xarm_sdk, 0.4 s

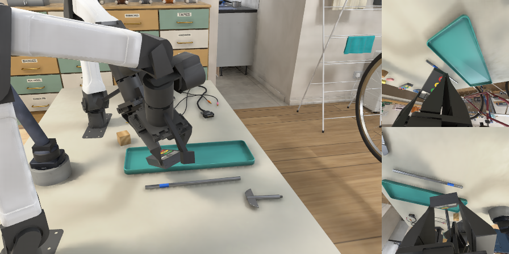R 326 -112 120, -3 39 -92, -86 -48 -18, 54. L 244 25 109, 35 -29 -89, 67 74 3, 3. Camera 334 -670 477, 6 89 -46, 100 -7 0
right.set_servo_cartesian([325.8, -112.0, 119.6, -169.2, 20.5, -57.1])
right.set_gripper_position(608)
left.set_servo_cartesian([244.1, 25.1, 108.5, 178.1, 27.1, 136.7])
left.set_gripper_position(31)

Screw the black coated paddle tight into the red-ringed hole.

right.set_servo_cartesian([323.0, -113.4, 119.1, -170.0, 20.6, -57.2])
right.set_gripper_position(494)
left.set_servo_cartesian([279.1, 41.3, 116.9, 157.0, 15.1, 83.3])
left.set_gripper_position(0)
